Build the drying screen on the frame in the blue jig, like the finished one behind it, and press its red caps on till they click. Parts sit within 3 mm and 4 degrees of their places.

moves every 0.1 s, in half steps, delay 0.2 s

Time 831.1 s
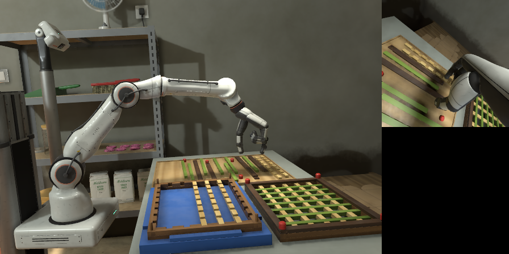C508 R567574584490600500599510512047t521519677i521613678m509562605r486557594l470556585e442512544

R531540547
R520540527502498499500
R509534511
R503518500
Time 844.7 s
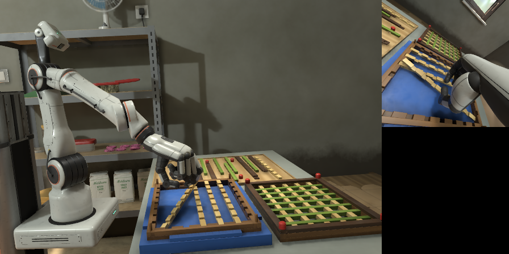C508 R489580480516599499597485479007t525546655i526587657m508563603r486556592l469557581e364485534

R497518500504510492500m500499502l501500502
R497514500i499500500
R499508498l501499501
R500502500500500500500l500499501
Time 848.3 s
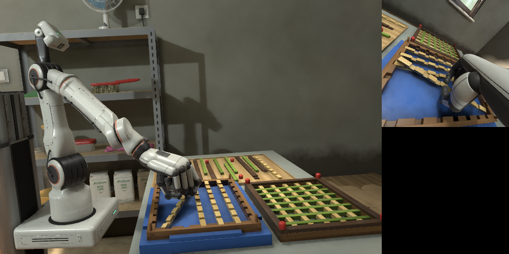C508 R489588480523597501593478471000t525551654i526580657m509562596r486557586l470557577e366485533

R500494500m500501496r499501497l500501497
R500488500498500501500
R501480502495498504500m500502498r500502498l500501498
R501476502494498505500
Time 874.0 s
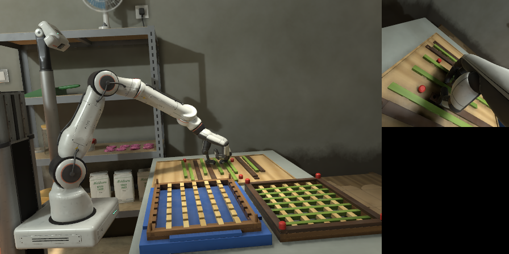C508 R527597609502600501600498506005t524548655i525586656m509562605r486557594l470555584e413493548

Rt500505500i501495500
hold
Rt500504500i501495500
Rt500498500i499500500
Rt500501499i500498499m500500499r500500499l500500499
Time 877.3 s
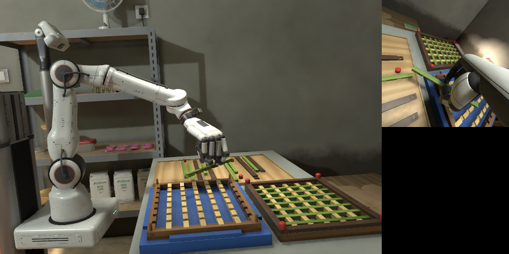C508 R515575518507600496568492427000t524551655i526580657m510564589r485561580l469559572e387483526

R487500394496526501500
R487500397497526500500
R487500394496528498500
R486500395494528499500
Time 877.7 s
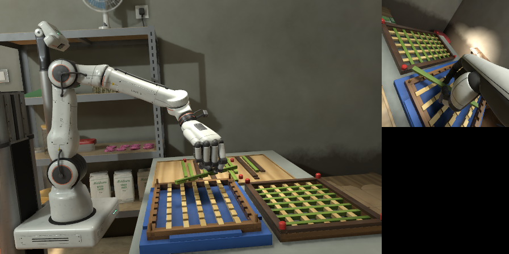C508 R513575498506600494555492417000t524551655i526580657m510564589r485561580l469559572e388484525

R487500397494528499500
R487500397494528499500
R487500397494526499500
R488502395496528498500
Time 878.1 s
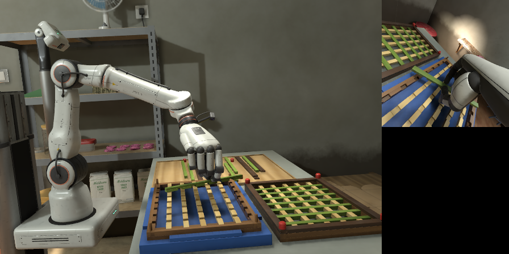C508 R510575475505599491536490407000t524551655i526580657m510564589r485561580l469559572e393484523

R488506398496528498500
R488508404494526499500
R489514415496522501500
R491520432496518501500
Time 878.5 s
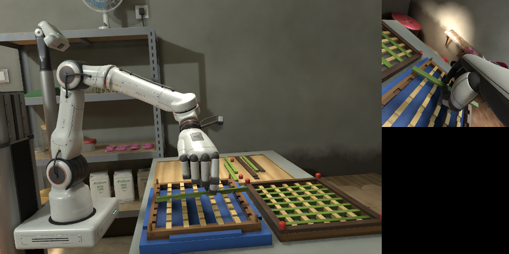C508 R508577452504599489516488402000t524551655i526580657m510564589r485561580l469559572e400486519

R494526455496514501500
R498526476497508500500
R498516491
R499504498
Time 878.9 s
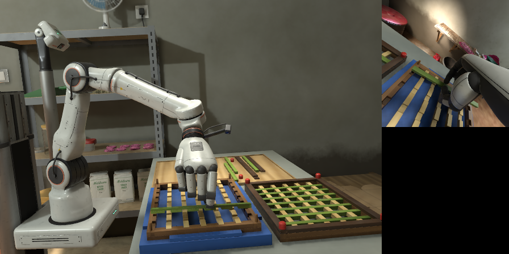C508 R507582441502599487506487401000t524551655i526580657m510564589r485561580l469559572e407488515

hold
hold
hold
hold
R498500501
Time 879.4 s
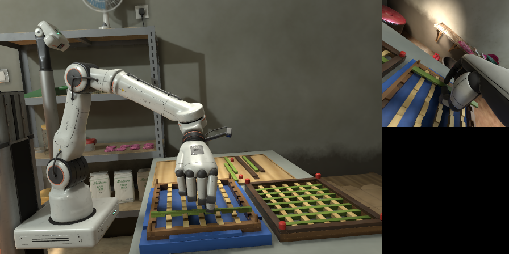C508 R507583441502599487506487401000t524551655i526580657m510564589r485561580l469559572e407488515

R497500503
hold
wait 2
R501506502500502497500
R501516502502504493500
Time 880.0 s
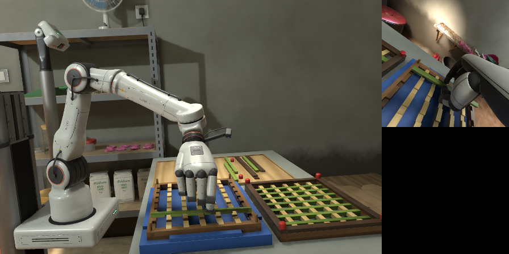C508 R506583441502599487506487401000t524551655i526580657m510564589r485561580l469559572e407488515

R498518501
R498512501
R500504503
R498502504
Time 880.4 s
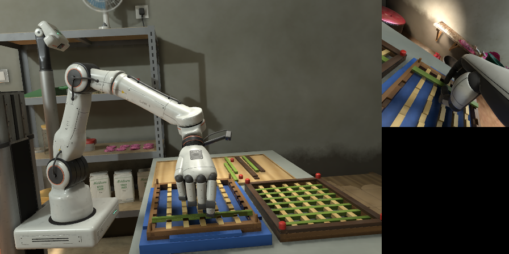C508 R507586442505599488504487401000t524551655i526580657m510564589r485561580l469559572e407488515

R498502507
R498502507
R498500504
R498500501t501509496i501493497r500500499
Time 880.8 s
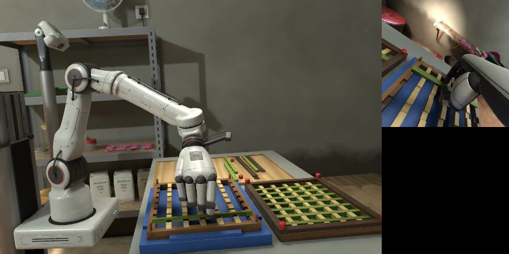C508 R507587443504599488504487401000t524551655i526580657m510564589r485561580l469559572e407488515

R499504498507500499500
R497506497516500500500
R499508496518500500500
R499508496517500502500
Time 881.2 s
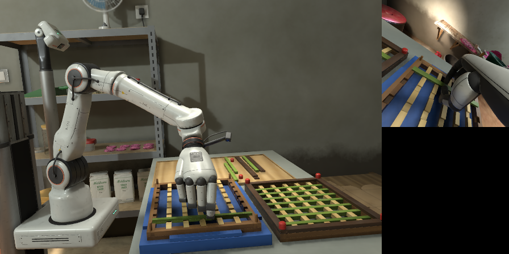C508 R507588443504600493504493400000t524552655i526581657m510564589r486561579l469559572e408488514

R499504498511500501500
hold
hold
Rt501506497i501494497
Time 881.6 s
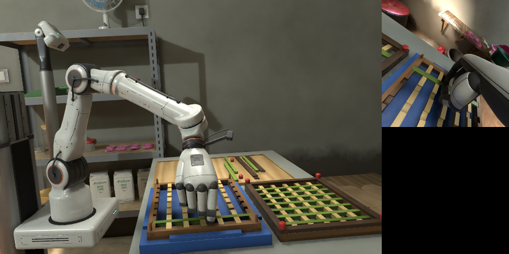C508 R507589443504600502504501400000t524552655i526581657m510564589r486561579l469559572e409489512

R498502501t500502499i500498499
R498500501t500499500i500501500
Rt500499500i500502500
R499498498t500497500i500503500
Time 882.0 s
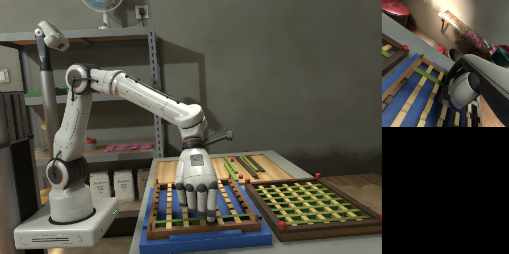C508 R507589443504600502504501400000t524551655i526581657m510564589r486561579l469559572e409489512

R499494498t500497500i500503500
R498482501500498500500t500496500i499504500m500500501r500500501l500500501
R499466506499496498500t500498500m500498507r500497504l501498505
R503452519499490498500m500497510r500496506l501498504
R504446536498482501500t500499500i500502500m499498511r500497509l501497508
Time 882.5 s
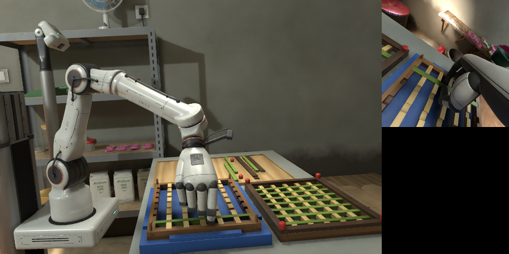C508 R507586443504600501506501400006t524547655i525586657m510563591r486560581l468559573e407488513

R507448565498476501500t500493500i499507500m499500509r500499507l500500505
R511456585497474500500t500487502i499512500m499502505r500500506l500500504
R514466598497470500500t498484504i497515504m500501503l501500502
R513480603500470500500t496484512i497516514m500500502r500500503l501500502
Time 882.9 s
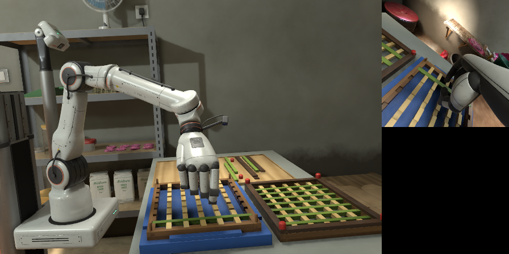C508 R508576453504600500520500402011t524544655i525590657m509561603r486557590l469557581e399486519

R513488606500470500500t497486517i498512519r500500503l501500502
R514492605499470498500t500489516m500500501l500500502
R513496603499470498500
R514498608502468499500t501498503i500503502l501499501
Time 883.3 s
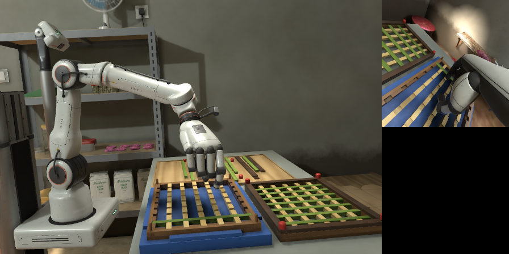C508 R511572476504600498541497409041t521523670i521610674m509561605r486557593l469557583e391484523

R514500605502470499500t502500501
R514500605502470499500i500503501l501499501
R514500605502470499500t500499500
R514500605502468499500t498499500
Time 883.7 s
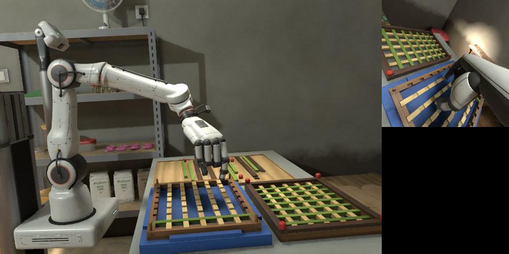C508 R515572499505600497560495420046t523520676i521613678m509562605r486557594l470556584e387483525

R513500603500470497500
R514498605500470497500t499500500
R514500605502470499500
R516500604502470499500
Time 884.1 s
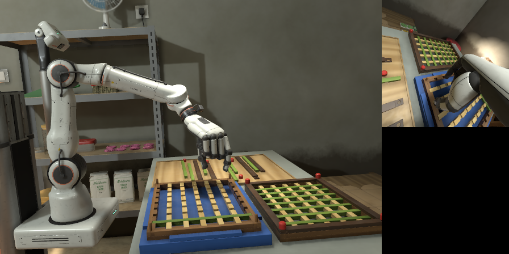C508 R518572523507600497577493437048t522519677i522614678m509562605r486557594l470555585e386483526

R514502605502470499500
R514504605502470496500
R515506602502470496500
R515508602503468497500
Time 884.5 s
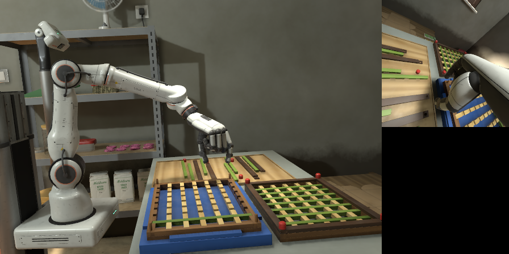C508 R522572549509600497590491458047t521519676i522614678m509562605r486557594l470555585e389484528

R513518601502468499500
R513526593503472497500
R513536578503474497500
R508544556503478497500
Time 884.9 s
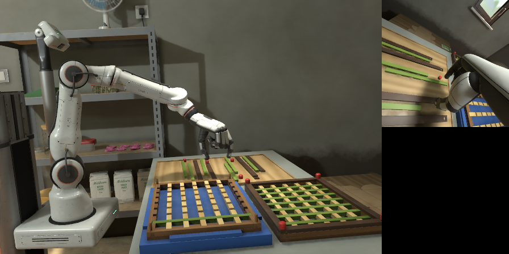C508 R525576571510599499597490480047t521519676i522614678m509562605r486557594l470555585e395485532

R504544530503486497500
R501536510503492497500
R500520500
R499506498
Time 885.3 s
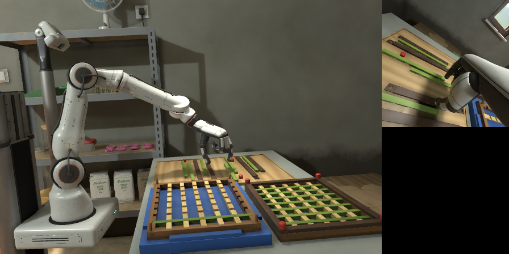C508 R526584580511599500599489491047t521519676i522614678m509562605r486557594l470555585e399486535

hold
hold
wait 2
R499498496
hold
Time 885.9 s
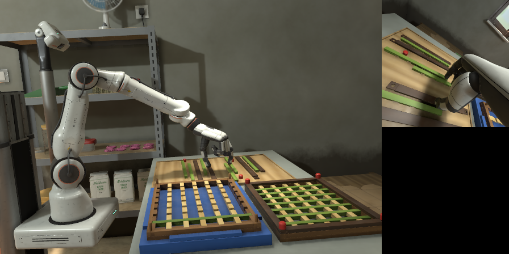C508 R526586580512599501599488492047t521519676i522614678m509562605r486557594l470555585e399486535

hold
hold
R497510497
R497520497
R497520497
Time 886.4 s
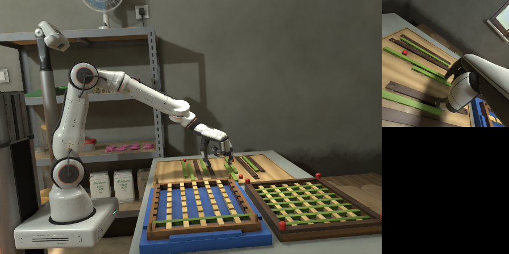C508 R526586579512599501599488492047t521519676i522614678m509562605r486557594l470555585e400486535

R500510497
R506504498
R514500498
R518498500
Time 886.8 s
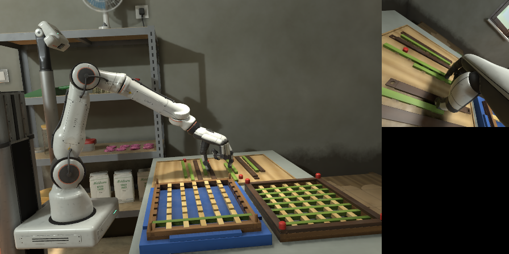C508 R526590579512599501599488492047t521519676i522614678m509562605r486557594l470555585e401486535

R518498500
R509496498
R500490497
R499480498
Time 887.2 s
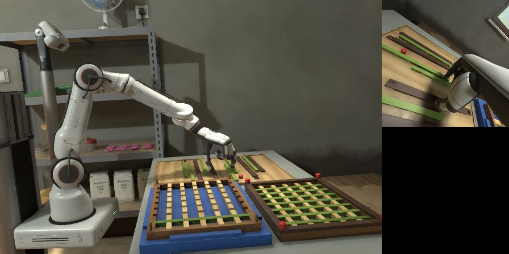C508 R530590580511599501599489492048t521519676i522614678m509562605r486557594l470555585e404487536

R499472498
R499478498
hold
hold
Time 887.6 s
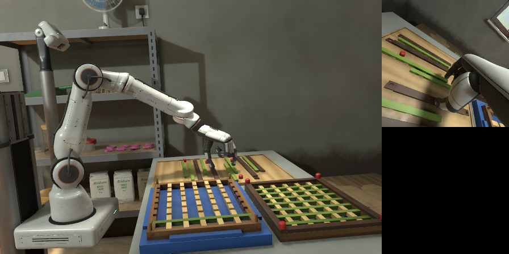C508 R530586579512599501599488492047t521519676i522614678m509562605r486557594l470555585e402487536

R495498504500498500500t500502499i500496495
R492498509t500506492i500491485
R489498515500498503500t501511483i502488479
R486498517t501508483i502490484
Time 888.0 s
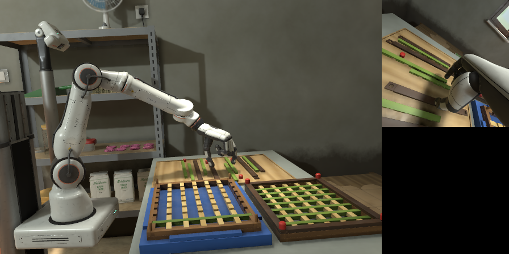C508 R530586580512599501599488493044t522520676i522611675m509562605r486557594l470555585e402487536

R484498521500498503500t500503491i502490493
R482498525t501505493i501490499
R479498528500496503500t502510495i502488500
R474498532t502511496i501490500
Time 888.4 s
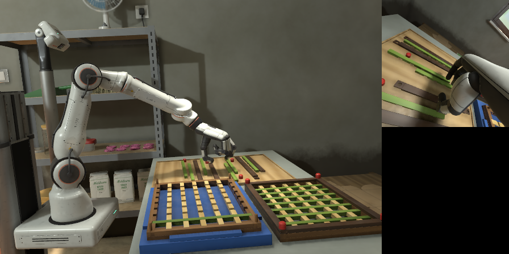C508 R527586585510600501599490494028t522530659i524596657m509562605r486557594l470555585e402487537

R475498536500496503500t501508499i500495500
R472498539501496504500t500506500i500497500
R471498540501496504500t500508500
R471498543501494504500t500497499i501497499r500500499
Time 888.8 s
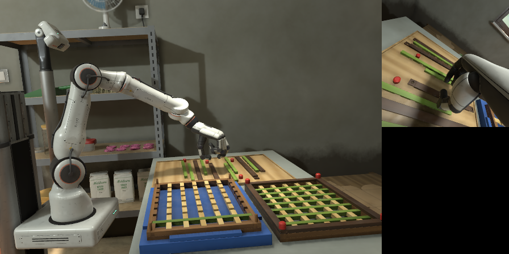C508 R521586593508600501600493497010t524542655i525586657m509562605r486557594l470555585e400487538

R472500541499494506500t500500498i501495498m500500497r500500497l500500498
R472502539t500502500i500499500m500501500r500500499l501500500
R473506536501496504500t500506500m500500501r500500501l501500500
R477508532501496504500t500502501l500500501
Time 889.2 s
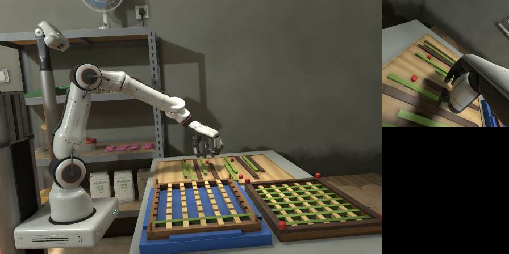C508 R514586603505600500600495500007t524544654i526582656m509562603r486557592l470555584e400487540

R481512527500496503500t500502499i500498499m500500499r500500499l500500499
R485516520t500501501i499500500m500500501r499500500l500500501
R489518515501498502500t500502500r499500500
R494518508501498504500i500501500m500500501r500500501l500500501
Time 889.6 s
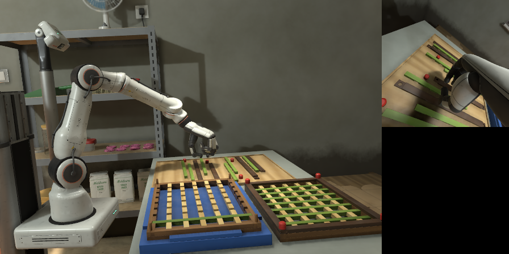C508 R510589609503600500600497503004t524547654i526583656m509562604r486557593l470555584e401487542

R496516501
R497514500
hold
hold
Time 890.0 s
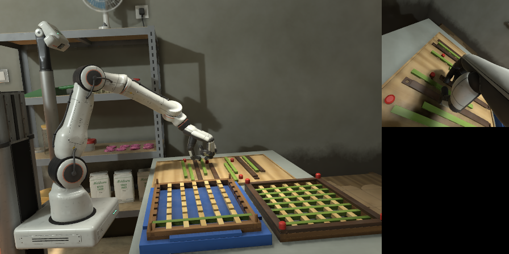C508 R509593611501600500600499504003t524549654i526584656m509562605r486557594l469555585e402488544

hold
R499508496
R499516496500498497500
R499518496
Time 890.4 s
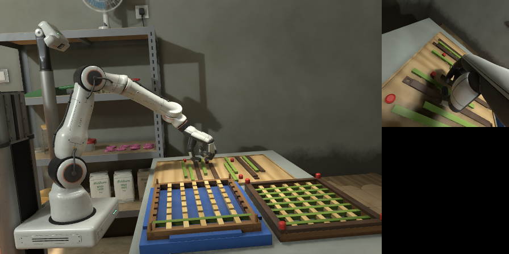C508 R509594611501600501600499504003t524549654i526584656m509562605r486557594l469555585e402488544

R499512498
R499508498
R499502498
Rt500502501i500497500
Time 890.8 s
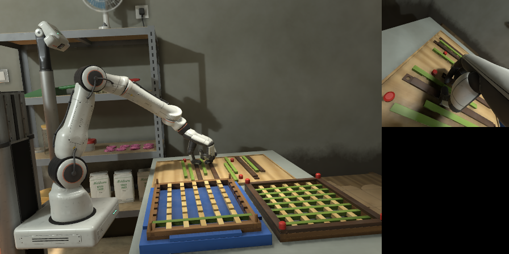C508 R509597610502600501600498505002t524549654i526584656m509562605r486557594l469555585e403488544

Rt500504501i500495500
hold
Rt500504500i500495500
Rt501501499i501498499m500500499r500500499l501500499
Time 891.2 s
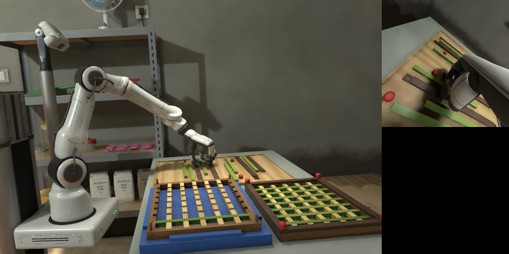C508 R509597610502600501600498505000t524552655i526582657m509561605r486557594l469555585e403489544

Rt501504497i501495497m500500496r500500496l501501496
Rt501506496i501493495m500499495
Rm500500495r500500496l501501496
Rt501508497i501493497m500500495r500500496l501501496
Rm500500495r500500496
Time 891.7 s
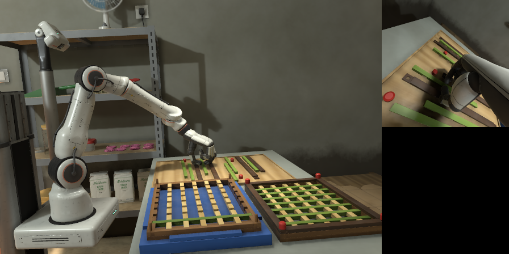C508 R509597610502600501600498505000t524551654i526581656m509561600r486557590l470556580e403489544

Rm500500496r500501496l500501497
R499498498m500500496r500501496l500501497
R499484498m500500496r500501496l500501497
R499466496500502500500
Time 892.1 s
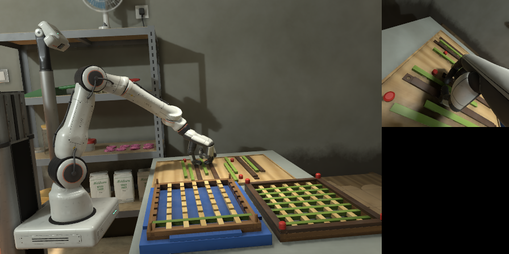C508 R509597610502600500600498505000t524552655i526581657m509561594r486558584l470558576e403489544

R499446490500506500500m500501497r499501497l500501497
R499434480500512500500
R498430457500520497500m500502498r499502498l500501498
R498436432500526497500
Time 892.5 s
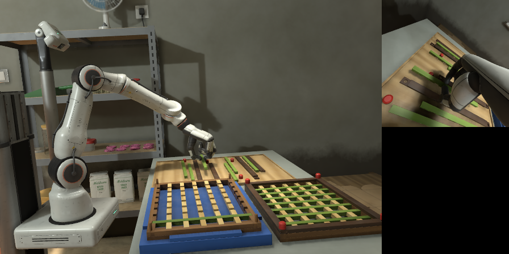C508 R509585607502600501600498498000t524552655i526581657m509562591r486558581l469559573e400487541

R497452412499528498500
R496470402497528500500m500501499r500502499
R495484397499528498500
R496492394499528498500
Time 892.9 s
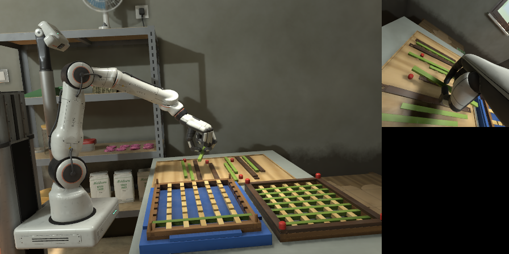C508 R509577590504600501598496479000t524552655i526581657m509564590r485560580l469560573e392485534

R497496393496528498500
R497498393496530498500
R496500392496530498500
R494500390496530498500
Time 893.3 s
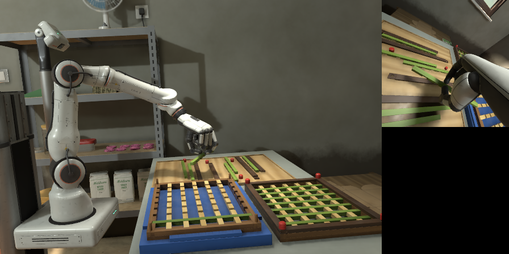C508 R508575565506600499590495457000t524552655i526581657m509564589r486561580l469559572e386483529

R497500393496528498500
R496500394496528498500
R497500393496530498500
R496500394496528498500
